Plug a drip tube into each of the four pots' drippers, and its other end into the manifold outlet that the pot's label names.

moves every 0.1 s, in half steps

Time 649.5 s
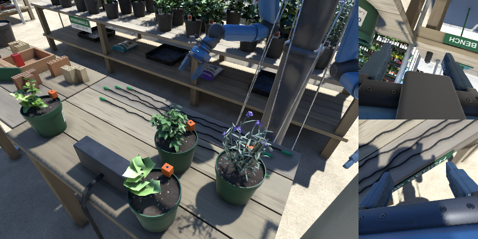C541 R508632481442572462445500584094e615593537 L627631334436567463565521427094e657600435

hold
R497500500504494501500 L493498507494500494500
R492500500513486504500 L483496517484502487500
R486500500521478507500 L473496530474506478500
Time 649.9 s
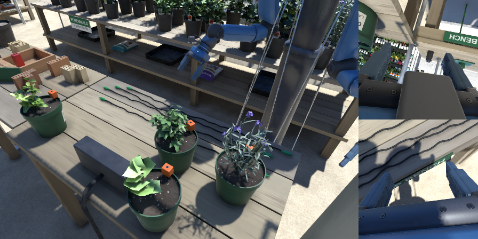C541 R507632481443573463439493579094e614594536 L625631336440568458565510425094e656600438

R482500502528470508500 L466492537469508469500
R479500504533466510500 L461490540467512465500
R477500503531466511460 L461490537470518465478
R479500502531464511460 L462492533473522465500
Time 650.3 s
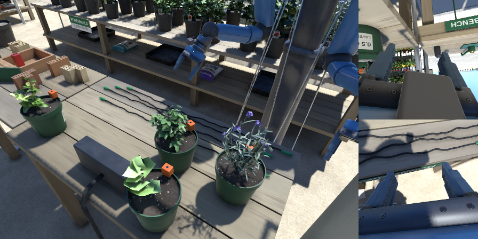C541 R503632482446578467423471557073e608596533 L616629344453571447554476419073e657600452

R482500502531464511460 L463492531476526465460
R482498502530464510460 L466492529477530466460
R480498503528462511471 L468492527479534468464
R480498506528460511500 L469492526480534469500
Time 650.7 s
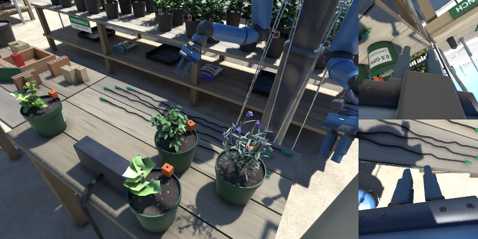C541 R498632482449580470414455525022e602598530 L609627351459573445525450417022e661599456

R480498506526460511500 L472492523484536470500
R480498506526460511500 L476492521484538470500
R479498507527460513500 L478492520483538472500
R480498506524460513500 L480494520484540473500
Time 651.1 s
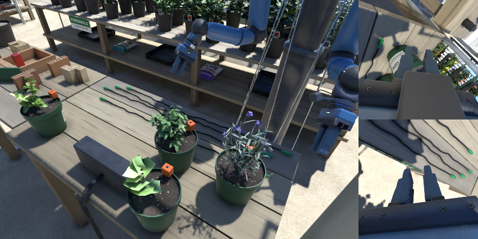C541 R494631484451582470417446488022e597599527 L603626355460575446489438422022e663599456

R482498507524460513500 L482494519484540473500
R482498507524458513500 L482492519484540473500
R482498507524458513500 L482492519484540473500
R480498509524460513500 L483492517486540475500
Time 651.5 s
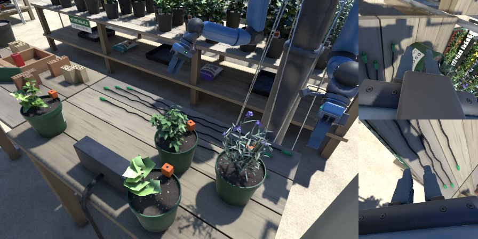C541 R490631485453583470431444454022e593600525 L599624359460577450454436439022e664599455

R482498507521460513500 L483492517486540475500
R482498507521458513500 L483492517486542475500
R482498507524458513500 L483494517486542475500
R482498507524458513500 L486494517484542476500
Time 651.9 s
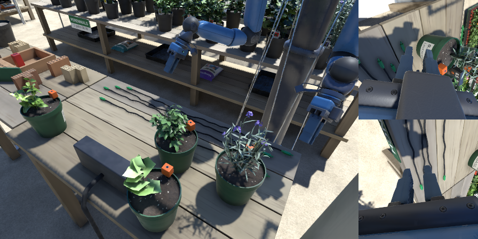C541 R486631487454584470456449426022e588600524 L596623363460579453426442465022e663599453

R480498509521458513500 L486492517484542476500
R480498509521458513500 L486492517486542475500
R482498507524458513500 L485492516486542475500
R482498507524458513500 L485494516484542476500
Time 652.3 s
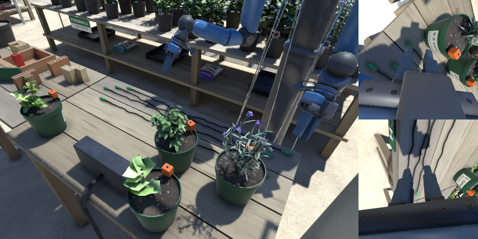C541 R481630488456585470487461409022e584600522 L593621367460581457411455498022e663600451

R482498507521458513500 L486494517486542477500
R483498509521458513500 L486494517486542477500
R482498510521458513500 L487492516486544477500
R482498510521458513500 L487492516486544477500
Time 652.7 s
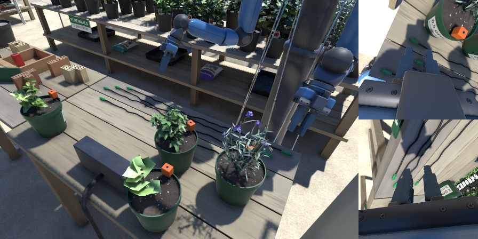C541 R477630490458585470520476405022e579600522 L590620370461583461409473533022e662600450

R482498507521458513500 L487492516486542477500
R482498507521458513500 L486494517486542477500
R483500509521458513500 L487494516486542477500
R484498507518464510500 L490494513487538479500
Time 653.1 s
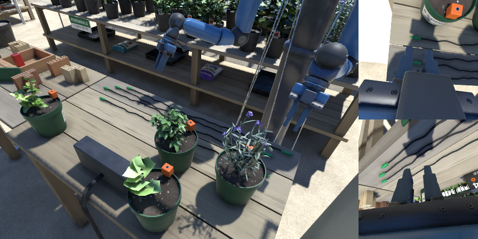C541 R473630492459586470551494414022e574600521 L587618374464586463422493562022e660600447

R489498506514472508500 L493494510490530485500
R493498504509484506500 L494496506494518492500
hold
L501500501
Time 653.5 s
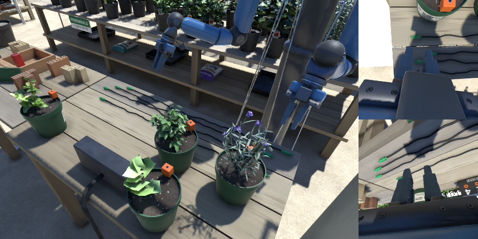C541 R472630493460587471559500419022e572600521 L586618375464586464429500570022e659600446

R501500499500500500500
hold
R503504500504496501500 L507506499497504494500
R508508500510488501500 L518514496494512486500
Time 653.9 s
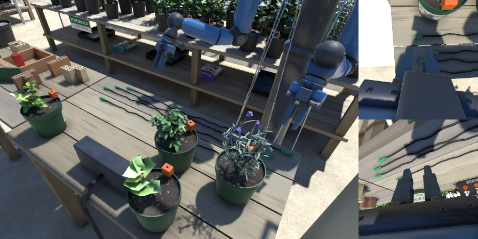C541 R473631493460587472561502421022e572600521 L587619375466587464431503572022e660600446

R516514501517480503500 L534524494493522476500
R521520501524474504500 L547532490488528469500
R524522501528472505500 L552536487487530465500
R527524501530470504500 L552536487488532463513
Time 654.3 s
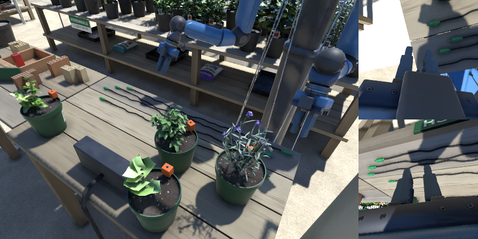C541 R477635493462590480575518437022e575600521 L597626372479590462451524584022e661600448

R525524503528470503500 L554534488488532463500
R524524501528470503500 L552534487488532463514
R524524501530468501500 L552534487490532462500
R525524503528468500500 L552534487493532462500
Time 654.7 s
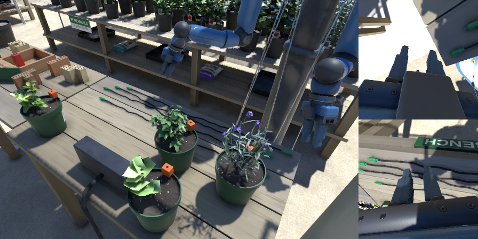C541 R483640493464593492587530462022e578600521 L609634370495591458482540590036e663600451

R524522501527470501500 L551532485494532463500
R524520501527470501500 L549530484493532465500
R520518503524474498500 L544524487493528468500
R514514503518480498500 L532518490494522475500
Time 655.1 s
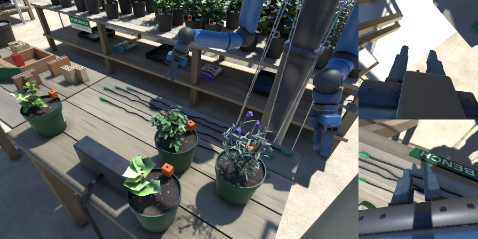C541 R487645493465594502593535487022e581600522 L619640366508588454513545588036e665599453

R507508501510488499500 L520512494498512484500
L508504497500504494500
hold
hold
hold
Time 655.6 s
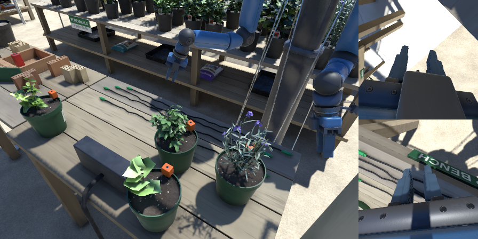C541 R488645494465594504593535491022e581600522 L620641366511588453519545587036e665599454

B503495502
B508488505
B513480508
B518472510
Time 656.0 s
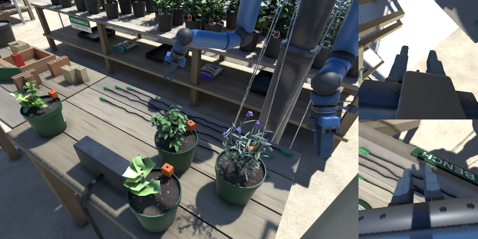C541 R484645493465594503593535493022e576600522 L618641367511588453517545588036e661599456

B523465513
B527459516
R497502500500500500500 B530454518
B532450519
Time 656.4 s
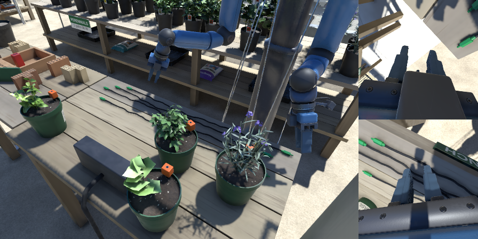C541 R463645491465594502594535497022e554600525 L603641371513588454513545588036e642599462

B534447520
B536445521
B537444522
B538443522
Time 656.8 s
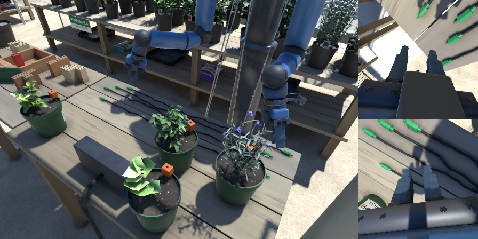C541 R435645487465594499594535503022e525600526 L583641377516588455507545589036e616599469

B537444522
B535447521
B532451519
B530455517
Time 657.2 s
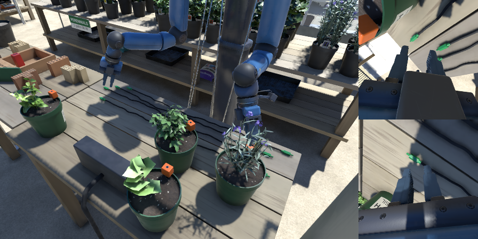C541 R408646481465594497593535509022e495600526 L562641380519588456502545589036e591599475

B526460516
B522465514
B518472511
B513479508
